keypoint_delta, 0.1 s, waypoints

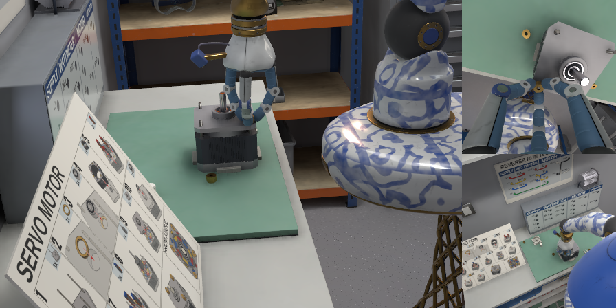R 9 469 1139, -4 100 1, 18 0 98, 12, tips 0 -15 147, 12 7 147, -12 7 146. Base. Camera 583, -2 43 90, 100 5 0

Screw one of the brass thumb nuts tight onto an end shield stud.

R503500500490500516505501484t500513495i485491491m513492492 B500500500
